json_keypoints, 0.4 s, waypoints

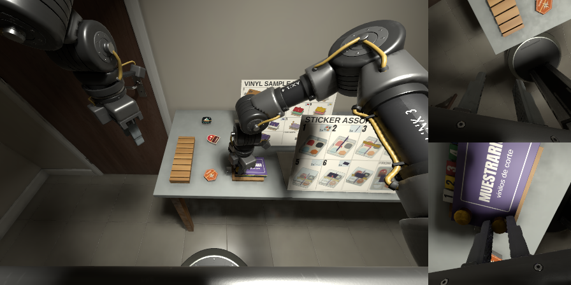R 467 -97 53, 0 0 -100, -89 -45 0, 21. L 410 210 311, 0 0 -100, -64 -77 1, 40. Base. Head 0 50. Camera 127 0 620, 64 0 -77, 0 -100 0
{"right": {"points": [466.3, -97.7, 172.5, 484.8, -88.0, 52.6, 448.3, -106.4, 52.4]}, "left": {"points": [410.5, 210.2, 431.5, 390.7, 186.8, 311.7, 429.2, 232.6, 311.3]}, "base": [0.0, 0.0, 0.000], "head": [0.002, 0.872]}

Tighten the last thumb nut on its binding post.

{"right": {"points": [466.4, -97.1, 172.1, 476.0, -100.8, 52.2, 457.6, -92.9, 52.1]}, "left": {"points": [411.0, 209.6, 430.8, 391.0, 186.8, 310.9, 429.6, 232.6, 310.8]}, "base": [-0.1, 0.0, -0.001], "head": [-0.007, 0.870]}
